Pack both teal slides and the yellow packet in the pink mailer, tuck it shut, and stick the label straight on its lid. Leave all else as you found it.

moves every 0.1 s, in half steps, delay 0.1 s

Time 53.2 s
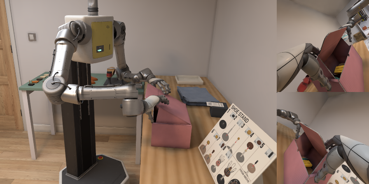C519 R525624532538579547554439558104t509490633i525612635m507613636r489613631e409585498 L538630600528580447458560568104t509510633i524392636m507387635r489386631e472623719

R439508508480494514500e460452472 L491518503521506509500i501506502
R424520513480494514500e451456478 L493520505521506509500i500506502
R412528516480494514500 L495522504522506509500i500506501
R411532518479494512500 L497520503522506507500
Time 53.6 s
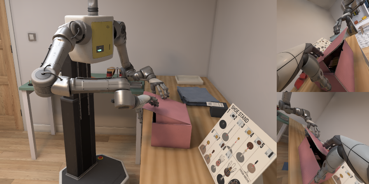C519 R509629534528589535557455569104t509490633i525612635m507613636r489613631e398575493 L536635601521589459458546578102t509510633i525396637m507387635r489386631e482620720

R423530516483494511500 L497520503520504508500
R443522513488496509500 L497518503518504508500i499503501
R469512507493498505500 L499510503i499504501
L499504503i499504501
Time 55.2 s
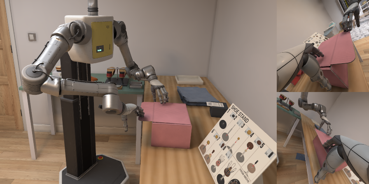C519 R495645535521594528557465574104t509490633i525612635m506615635r489613631e391576494 L535639601515594469458535584102t509510633i524397637m507387635r489386631e490619719

R503546503m500498500 Li501491498
R508542504m500496501 Li500495499
R513538501497498503500m500496500r500498501 L503494503
R518534502m500499500r500496502 L517474504
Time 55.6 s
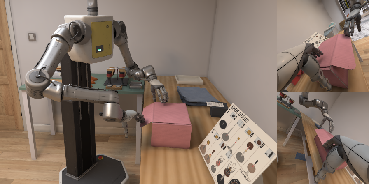C519 R496653535523593528556464574104t509490633i525612635m506612635r490618629e393582497 L535638601515594469458535584104t509510633i525389635m507387635r489386631e490618719

R518530502r499494503 L533452507
R513520501m500501500r497493503 L548430508
R505504502498502505500m500501500r497491503 L560420505
R494476502498512505500r496490503 L570432489500502500500
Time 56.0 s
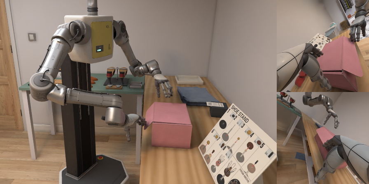C519 R498656535523593529556463575104t509490633i525612635m507612635r492618630e396585498 L545625602515594469458535584104t509510633i524389635m507387635r489386631e503613719

R486446503497522503500r496490503 L580454468498504501500
R481420507499530498500r496493502 L581472448497506499500
R483410517500534496500r497497501 L578484435495506498500
R495424538502534495500r499502500 L568494430494508496500
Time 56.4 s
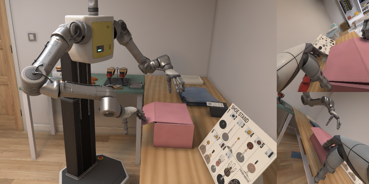C519 R496642536528593523569464562104t509490633i525612635m507612635r487608633e385574494 L562619592514593467462536585104t509510633i524389635m507387635r489386631e520606710

R510442556504532494500r501505499e457550539 L562502430494508496500
R524456570505534492500e459626590 L558512427493508498500
R532464574504538492500e473660629 L556522421493510498500
R537466576502540493500r501501499 L555532418492512496500
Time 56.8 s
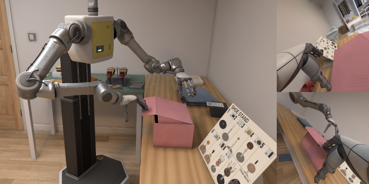C519 R501633549536592518581460543104t509490633i525612635m507612635r488612632e377594510 L576621575512592462468540586104t509510633i524389635m507387635r489386631e530601696

R537466576502540493500 L550540415492512495500
R537468576504540492500 L538548413492512495500
R537468576504540492500 L525550414492512496500
R531470567502536493500 L508550431492510496500
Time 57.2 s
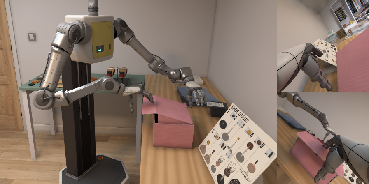C519 R509627564544590508588456517104t509490633i525612635m507613635r489613631e383620546 L585630556510589456478545587104t509510633i524389635m507387635r489386631e537595679

R525474555500528494500 L491548454
R513484536500516496500 L485534478497502499500
R503492514499508498500 L489514493
R499496503500502500500
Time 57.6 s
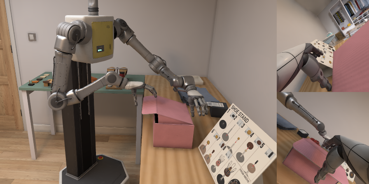C519 R513623571547588502588453504104t509490633i525612635m507613635r489613631e388627566 L584637549510588454480547586104t509510633i524389635m507387635r489386631e536595672

hold
R500498500
R515510499500498504500
R537522495499498513500
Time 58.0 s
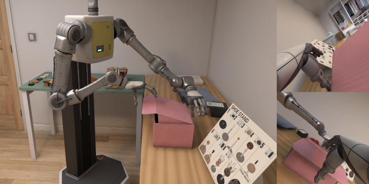C519 R514624571545589502589454505104t509490633i525612635m507613635r489613631e390627565 L583637549510588454480547586104t509510633i524389635m507387635r489386631e536596672

R546526491499498513500
R543522495499498509500
R531512497501498502500
R519502499500500494500
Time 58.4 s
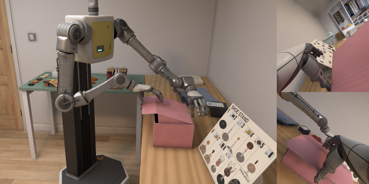C519 R523629569539592503592461506104t509488632i525612635m507613635r489613631e401627561 L584637549510588454480547586104t509510633i524389635m507387635r489386631e535596672

R516496498500500487500
R521494499501500485500
R525494499503500484500t500504501
R527494498502500482500
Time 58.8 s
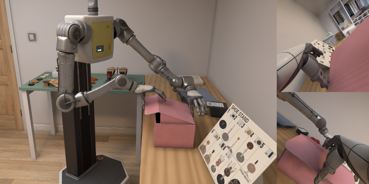C519 R528628569547588503588452506104t508485631i525612635m507613635r489613631e401628562 L584637549510588454481547586104t509510633i524389635m507387635r489386631e536595672

R526496497501500480500t501508503 Lt500501500
R529496498501500480500t501509503e507502502
R535500498500500483500t501510503e518500485
R544502498499498485500t501511503e530498483
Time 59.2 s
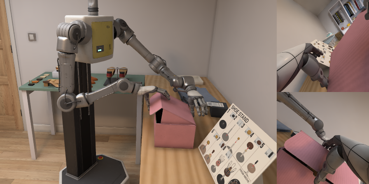C519 R535627568558581504581442505104t508487632i525612635m507613635r489613631e402628562 L584637550510588454481547586104t509510633i524389635m507387635r489386631e536595672

R547502500501498491500t501509503e539496483
R546500498t501507502e544494475 Lt500501500
R532500499500500504500e540494470
R515502501499500513500e536492472
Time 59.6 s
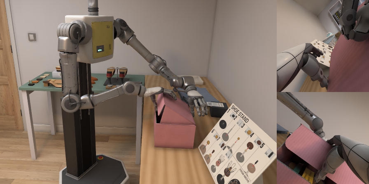C519 R544628568559581504580441505104t509492634i525612635m507613635r489613631e410627558 L584637549510588454481547586104t509510633i524389635m507387635r489386631e536595672

R505502502499500520500e536490472
R503502503498500524500t500503501
R503504503497500527500t500502500
R503506503497500527500t500502500
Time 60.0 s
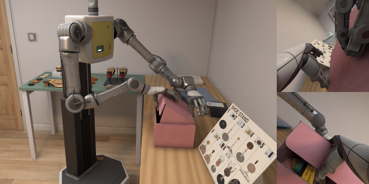C519 R544630568545589503589455506104t509492634i525613635m507613635r489613631e418625552 L584637549510588454481547586104t509510633i524389635m507387635r489386631e536595672

R503508503499500526500t500502500
R503510503499500526500
R501514504498500529500i500496502m500497501
R499518503499500530500t501506501i500494502m500495501
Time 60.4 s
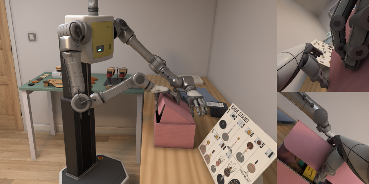C519 R544631568529596502596471506104t509489632i525617633m506617634r489614631e426622549 L583637549510588454481547586104t509510633i524389635m507387635r489386631e536596672

R496518501498500529500t501507502i500493503m500494502
R494514502497498527500t501507502i500495502
R491512503498498524500m500497501 Lt500501499
R488514502500500523500t501506501
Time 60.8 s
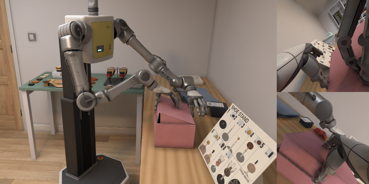C519 R543634568512599501599488507104t509490633i525613635m506614635r489613631e433620547 L583637549510588454480547586104t509510633i524389635m507387635r489386631e536596672

R486516503499500522500t501504501
R486516503499500520500i500497501
R488514502498500518500m501494501 Lt500500501
R490512502497498516500
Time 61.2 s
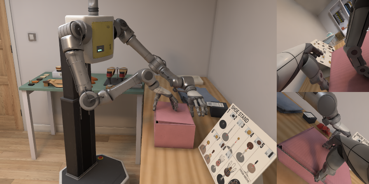C519 R540637568500600500600500506102t509493633i525609636m506614635r489613631e436619547 L584637549510588454480547586104t509511632i524389635m507387635r489386631e535596672

R494508502500498511500t500498500i500502499m500494501
Rt499496500i500503499
hold
hold
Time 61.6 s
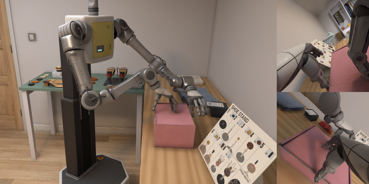C519 R540637569497600500600503507104t509490633i525610636m506613635r489613631e438618546 L583637549510588454480547586104t509510633i524389635m507387635r489386631e535596672

R493482498501498502500 L502472499t500497501i500499500m500501500r500502500
R493460494500494500500 L506446500t501493501i500502500m500504500r500506500
R508454480503484497500m500501500 L510436505t502490501i500506500m500508500r500509500
R524460468507476491500m500504499 L519444510t502489500i500509500m500510500r500510500
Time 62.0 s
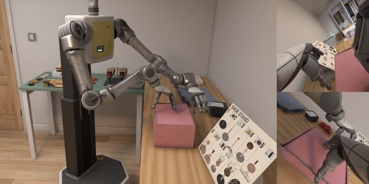C519 R540631567498600500599502513104t509490633i525611635m506609636r489613631e439616543 L585629550510588454480547586096t510504634i524392636m507391635r489392631e538593674

R533470458509470490500 L543476531499498498500t502490500i500510500m500511500r500510500
R538476454508468488500 L566510550497496497500t502490500i500510500m500511500r500511501
R541480450508468488500 L579530562497494497500t502490500i500511500m500511500r500511501
R543484450508468488500 L580536566497490497500t502490500i501511500m500511500r500511500
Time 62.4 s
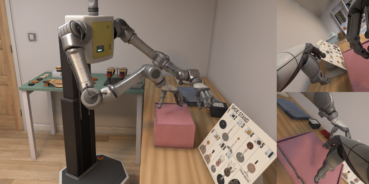C519 R549626557504600507593494536104t509490633i525611635m506612635r489613631e443609531 L598629559513587453479549585070t512491634i524405636m507405635r489405632e543587679

R541488450508468488500 L576540568494488496500t501491500i501511500m500511500r500510500
R539490451508466486500 L574542566493486494500t500495500i500502500m500502500r500504500
R539490449508468486500 L573540569492482490500t501481497i499510499m500505499r500504500e505492507
R538492452508468488500 L569542570492478490500t500501500i500502500m500502500e488518502
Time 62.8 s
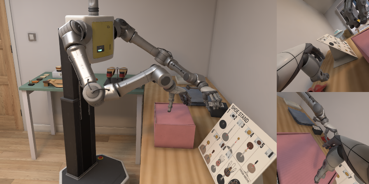C519 R559624547510598514581483557104t509490633i525611635m506612635r489613631e449599522 L616638573522584450473554579051t513481634i525414636m507413635r489414632e546583684

R535492457508468488500 L557540573489472489500t500499500i500502500m500502500e482530509
R531492463508468488500 L545528569487470488500t499507501m500501500e485520518
R524492468507472489500 L527516560487472488500m500501500e514478525
R518492474507476489500 L509506552489474489500t500502500e523462528
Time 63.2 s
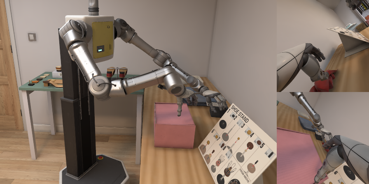C519 R566623539514596523564474572104t509490633i525611635m506612635r489613631e459590519 L627645587539577449462564567049t513481634i525416635m507416635r489416631e545584689

R514494475507474491500 L501498555491472488500e511476534
R513494478505472492500 L489492557489470489500e497496544
R510492481505472490500 L479486565488468490500e488506554
R503494486505476492500 L471480571487468488500
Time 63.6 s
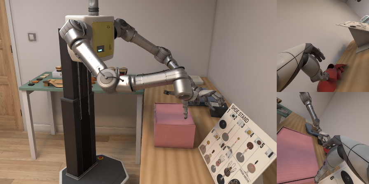C519 R570622534515594531545465582104t509490633i525611635m506612635r489613631e469581520 L627644600556569454454572552050t513482634i525416635m507416635r489416631e545581700

R499496492504484494500 L464474575486468486500
R497496497501492497500 L462476580486468486500
L464482586488468485500
L468490591487468483500e449542547
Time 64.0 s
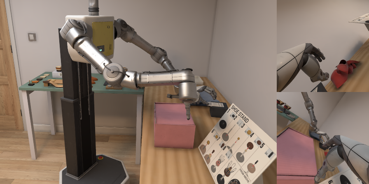C519 R570621533515593534538462585104t509490633i525611635m506612635r489613631e474576522 L620639619572559464451581534050t513482634i525416635m507416635r489416631e538585715

L477504592486468484500
L487522592486468484500
L497532584486470484500
L502536568488476485500
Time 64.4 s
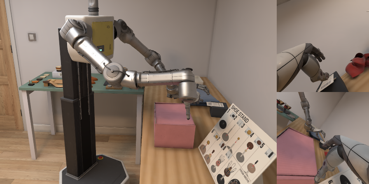C519 R570621533515593534538463585104t509490633i525611635m506612635r489613631e474576522 L618643639585548477455588515050t513482634i525416635m507416635r489416631e527594721

L503528544491484488500
L503514520497492493500
hold
hold
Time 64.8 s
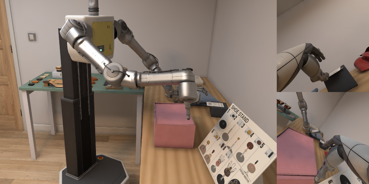C519 R570621533515593534538463585104t509490633i525611635m506612635r489613631e474576522 L619647645589542482459591509050t513482634i525416635m507416635r489416631e524599719

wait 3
R493498498 L497496499
hold
L496496500
R494496502
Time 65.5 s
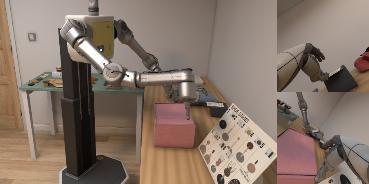C519 R570622533515593534538463585104t509490633i525611635m506612635r489613631e474576522 L619647645589542482459591509050t513482634i525416635m507416635r489416631e524599719

hold
L499502498t500498500i500503500m500502500r500502500
L505520496t501494500i500506500m500506500r500506500
L511534496500498500500t501491500i500509500m500509500r500509500
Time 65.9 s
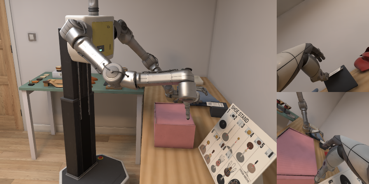C519 R570621533515593534538463585104t509490633i525611635m506612635r489613631e474576521 L619648645589542482459591509048t513481634i525417636m507417635r489417631e524600717

L518536496t502489500i500511500m500511500r500511500e508514452
L521530494t500499500i500502500m500501500r500506500
L525518493t501486497i499508498m500503499r500505500
L525510493t500501500i500502500m500502500r500501500
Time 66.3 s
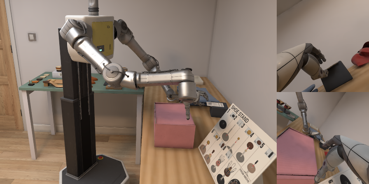C519 R570621533515593534538463585104t509490633i525611635m506612635r489613631e474576521 L624655644589542483459591508031t515473634i525426636m507426635r489427631e525602708

L528502494t500498500i500504500m500504500r500502500
L524500495i501498500m500501500
Lt501484496i499508498m500504499
L500498500t500500501i500501500m500501500
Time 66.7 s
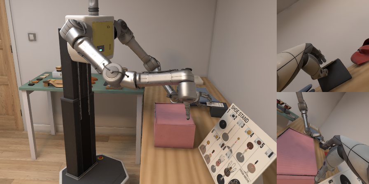C519 R570621533515593534538463585104t509490633i525611635m506612635r489613631e474576521 L630657642589542483459591508025t515470634i525430635m507428635r489429631e527602703

Lt500499500i500499500
Lt500491497i500505498m500504499
Lt499503501i500498501m500500501
Li500497501r500501500
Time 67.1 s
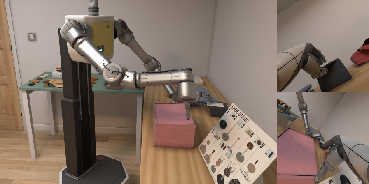C519 R570621533515593534538463585104t509490633i525611635m506612635r489613631e474576521 L630657643589542483459591508011t517461632i524434634m507432634r489430631e527602703

Lt499506503i501497502m500501501r500504500
Lt500498501i500503501m500505500r500505500
Lt501495500i500504500r500505500
Lt501494500i500506500m500505500r500505500
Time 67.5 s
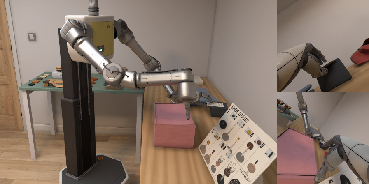C519 R570621533515593534538463585104t509490633i525611635m506612635r489613631e474576521 L630657643589542483459591508015t516465635i525433636m507434635r489434631e527602703

Lt501495500i500506500m500505500r500505500
Lt501495500m500505500r500505500
Lt501495500i500506500m500505500r500505500
Lt501495500i500507500m500505500r500505500
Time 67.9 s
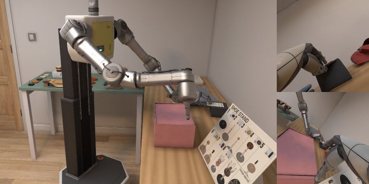C519 R570621533515593534538463585104t509490633i525611635m506612635r489613631e474576521 L630657643589542483459591508003t517459635i525439636m507440635r489440631e527602703

Lt500497499i500504499m500501499r500505500
Lt502481492i498511495m499505497r500505500
L496482500t504466482i496519489m499510494r500503500
L492462501t506458474i495523485m499512493r500508496
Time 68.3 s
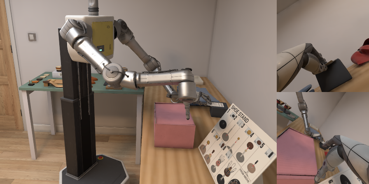C519 R570621533515593534538463585104t509490633i525611635m506612635r489613631e474576521 L630656643589542483459591508000t518456634i525443636m506442635r489444632e527602704

L485444499t505461476i496523487r500510495e509478541
L485432495t505463477i498526486m499512494e513472540
L475426477t504464479i496526487r500501500e510476533
L461422457t504465479m500514493r500500501e506484521
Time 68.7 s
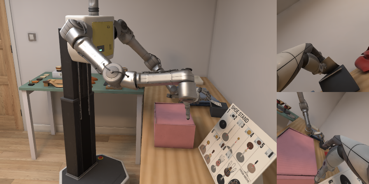C519 R570621533515593534538463585104t509490633i525611635m506612635r489613631e474576521 L627644642589542483458591508000t518452632i525442635m505442635r489453628e528597714

L447430439t504465479e504494505
L439442427t503465479r500501500e503504486
L430450421499498498500t503465479e500514472
L427456418t503465479r500499500e499520462
